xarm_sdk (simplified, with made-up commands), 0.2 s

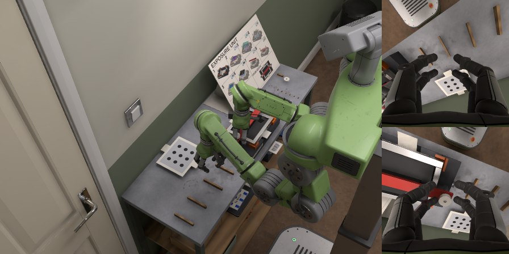R 437 -76 119, 0 1 -100, -34 94 1, 36, tips 18 -26 147, 18 26 147, -18 25 146, -18 -24 146. L 455 129 150, 0 -1 -100, 50 86 -1, 30, tips 19 23 146, 18 -23 146, -18 -23 147, -18 23 147. Base. Camera -134 942 1562, 41 -50 -76, -82 -56 -7
right.set_servo_cartesian([437.3, -75.9, 119.5, 179.7, 0.0, -160.0])
right.set_gripper_position(241)
right.move_thumb(18.3, -25.8, 146.5)
right.move_index(18.4, 26.0, 146.6)
right.move_middle(-18.4, 25.1, 146.1)
right.move_ring(-18.4, -24.0, 145.9)
left.set_servo_cartesian([455.2, 129.1, 150.0, -179.6, 0.2, 149.7])
left.set_gripper_position(204)
left.move_thumb(18.5, 23.0, 146.1)
left.move_index(18.4, -23.2, 146.4)
left.move_middle(-18.4, -23.2, 146.6)
left.move_ring(-18.4, 22.6, 146.6)
base.move(0.0, 0.0, 0.0)

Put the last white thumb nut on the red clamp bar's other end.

right.set_servo_cartesian([437.4, -76.4, 122.4, 179.7, 0.0, -160.0])
right.set_gripper_position(242)
right.move_thumb(18.3, -25.9, 146.5)
right.move_index(18.4, 25.9, 146.5)
right.move_middle(-18.4, 25.8, 146.3)
right.move_ring(-18.4, -25.7, 146.6)
left.set_servo_cartesian([455.2, 129.2, 150.0, -179.7, 0.2, 149.7])
left.set_gripper_position(241)
left.move_thumb(18.5, 26.0, 146.1)
left.move_index(18.4, -26.2, 146.4)
left.move_middle(-18.4, -26.2, 146.6)
left.move_ring(-18.4, 25.6, 146.6)
